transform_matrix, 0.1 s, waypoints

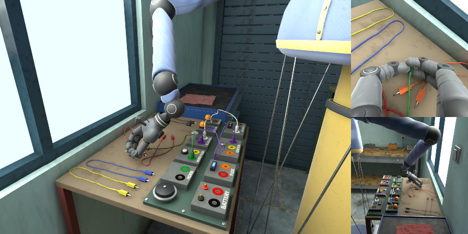R 705 -178 20, 68 -14 -72, 6 -97 24, 0, tips 0 -10 158, 15 1 156, -15 18 161. Base. Camera 600 581 453, -10 -93 -36, -99 10 1
matrix: 0.733 0.060 0.678 0.705 0.209 -0.968 -0.140 -0.178 0.648 0.245 -0.722 0.020; gripper: 0.000; thumb: 0.000 -0.010 0.158; index: 0.015 0.001 0.156; middle: -0.015 0.018 0.161
base: 0.000 0.000 0.000

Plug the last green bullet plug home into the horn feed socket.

matrix: 0.805 0.213 0.554 0.676 0.303 -0.950 -0.076 -0.152 0.510 0.229 -0.829 0.086; thumb: 0.000 0.004 0.149; index: 0.015 -0.005 0.153; middle: -0.015 -0.002 0.151
